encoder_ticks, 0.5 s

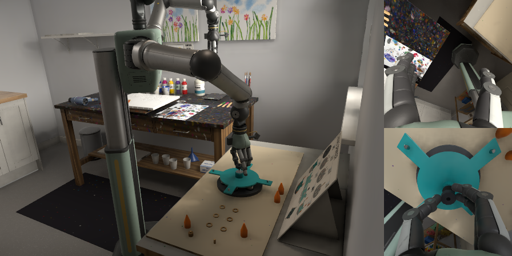R joints 88 49 -120 104 -61 -9 -149, 464 -300 914, -1 -1 -100, 38 -92 1, 27, tips 0 -22 145, 23 16 145, 0 22 147, -23 84 142. L joints -8 134 17 114 -74 42 -140, 426 388 1311, 0 0 -100, 0 -100 0, 126, tips 0 76 145, 23 -74 147, 0 -74 147, -23 -74 147. Torso joints 880. Base. Camera 267 -1434 1491, 0 94 -33, 100 -2 -5
3052,2604,682,3230,1357,1948,351,27,0,-22,145,23,16,145,0,22,147,-23,84,142,1958,3571,2244,3345,1210,2521,459,126,0,76,145,23,-74,147,0,-74,147,-23,-74,147,880,0,0,2048

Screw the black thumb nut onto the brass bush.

3048,2595,660,3216,1384,1948,190,11,0,-18,144,23,16,145,0,15,145,-23,83,143,1958,3571,2244,3346,1210,2521,460,126,0,76,145,23,-74,147,0,-74,147,-23,-74,147,880,0,0,2048
